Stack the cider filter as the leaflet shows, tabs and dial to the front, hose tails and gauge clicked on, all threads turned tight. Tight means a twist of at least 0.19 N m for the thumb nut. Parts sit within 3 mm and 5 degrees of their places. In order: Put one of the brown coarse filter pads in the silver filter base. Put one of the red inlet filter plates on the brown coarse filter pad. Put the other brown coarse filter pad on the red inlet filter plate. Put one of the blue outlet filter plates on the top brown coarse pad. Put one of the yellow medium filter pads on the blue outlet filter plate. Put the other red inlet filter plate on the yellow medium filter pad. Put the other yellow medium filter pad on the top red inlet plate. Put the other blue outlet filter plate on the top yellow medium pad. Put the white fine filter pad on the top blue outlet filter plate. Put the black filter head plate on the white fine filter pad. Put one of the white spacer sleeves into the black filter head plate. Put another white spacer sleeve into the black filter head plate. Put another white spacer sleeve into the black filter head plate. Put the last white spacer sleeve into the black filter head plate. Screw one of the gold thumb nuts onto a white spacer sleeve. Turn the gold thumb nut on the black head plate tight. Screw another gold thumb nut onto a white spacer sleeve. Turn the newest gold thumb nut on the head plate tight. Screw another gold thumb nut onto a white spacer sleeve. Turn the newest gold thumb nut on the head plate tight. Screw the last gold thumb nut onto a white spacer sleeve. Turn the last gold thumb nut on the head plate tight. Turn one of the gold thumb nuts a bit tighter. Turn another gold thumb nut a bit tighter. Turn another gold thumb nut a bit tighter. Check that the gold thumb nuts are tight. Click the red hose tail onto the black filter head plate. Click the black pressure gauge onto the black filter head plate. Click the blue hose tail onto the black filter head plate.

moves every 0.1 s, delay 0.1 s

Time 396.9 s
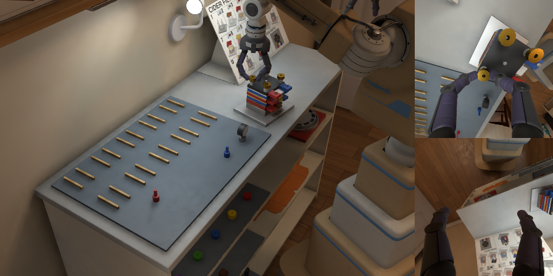C539 R626656603500600500415500447126t500426646i500574647e680573597 L537690563500600500598500478018t500517646i500483646e532594514

Lt500491497i500512496
Lt500497499i500504499
L501498499500498500500t500501500i500499500
L501498499500492500500t500503500i500497500
L501499499500474500500t500504500i500496500
L501499499500456500500
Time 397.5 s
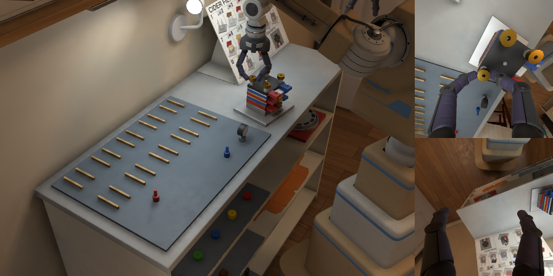C539 R626656603500600500415500447126t500426646i500574647e680573597 L537689563500600500599500484022t500520646i500481647e532594514

L501499499500448500500
L501498499500446500500t500501500
L501499499500445501500i500499500
L502499499500447501500t500501500
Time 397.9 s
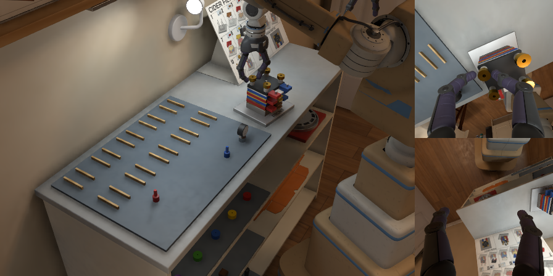C539 R626656603500600500415500447126t500426646i500574647e680573597 L536689563501600500584499554028t500523646i500478647e530598513

L502499499500447500500
L501499499500445500500e500502501
L501498499500446500500
L501498499500446500500e502498502
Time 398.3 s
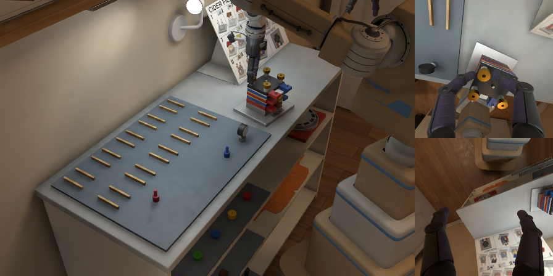C539 R626656603500600500415500447126t500426646i500574647e680573597 L536690563500600500520500598029t500523646i500477647e529601513

L501499499500445500500
L502498500500446500500e502499502
L501499499500445500500
L501498499500445500500e502500503
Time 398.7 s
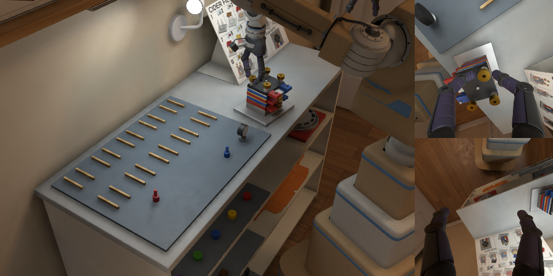C539 R626656603500600500415500447126t500426646i500574647e680573597 L537690563500600500443500582030t500524646i500477647e529600513

L501498499500445500500
L502498499500447500500e502500503
L501499499500447500500e502499502
L501499499500446500500e503498503
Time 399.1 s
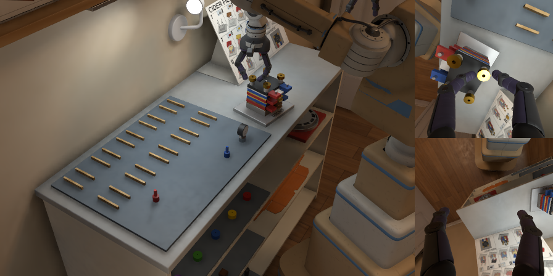C539 R626656603500600500415500447126t500426646i500574647e680573597 L537689563500600500401500514030t500524646i500477647e529600513

L501499499500446500500
L502498499500445500500e501504503
L501498499500445500500e502501503
L501498499500446500500e502501503
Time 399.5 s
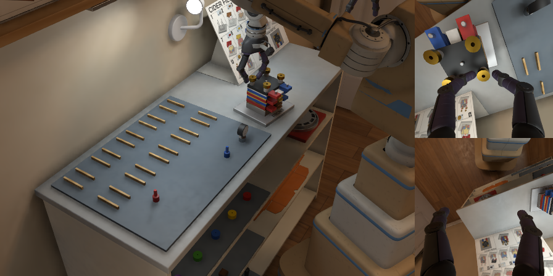C539 R626656603500600500415500447126t500426646i500574647e680573597 L537689563500600500429500429030t500524646i500477647e529600513

L501499499500447500500e502499502
L501499499500450500500
L501498500501469500500
hold
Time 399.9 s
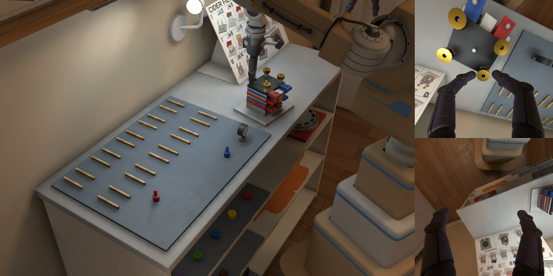C539 R626656603500600500415500447126t500426646i500574647e680573597 L537689563500600500490499401030t500524646i500477647e529601513

L501499499500498500500
Lt500494500i500505500
hold
Lt500494500i500505500
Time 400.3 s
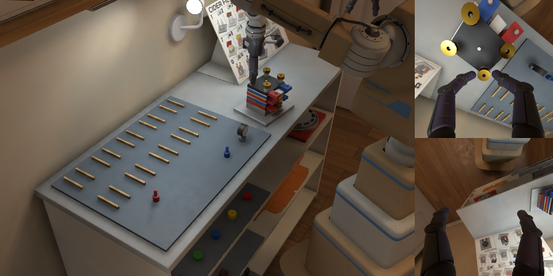C539 R626656603500600500415500447126t500426646i500574647e680573597 L536689563500600500500500400028t500522646i500478647e529601513

L502498499t500500499i500505500
Lt500495498i500507498
Lt500490496i500513495
L501499499500501500500t500486495i500518492
L501498499500506500500
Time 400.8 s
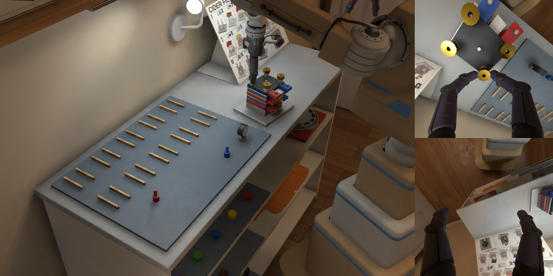C539 R626656603500600500415500447126t500426646i500574647e680573597 L536689563500600500499500400020t500519646i500482647e529601513

L502498499500514500500
L502498499500530500500
L501498499500545501500e505491503
L501498499500552501500t500489496i500516494
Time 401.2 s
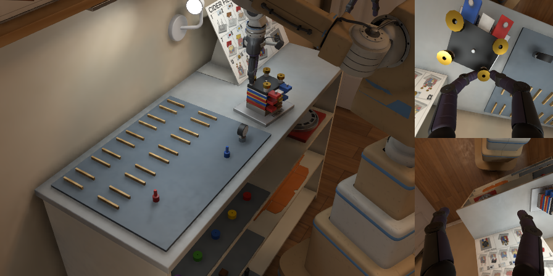C539 R626656603500600500415500447126t500426646i500574647e680573597 L537690563500600500458500409018t500518646i500483646e530599513

L501498499500553500500t500488495i500517493
L501498499500554500500t500488496
L501498499500553500500
L501498499500554500500
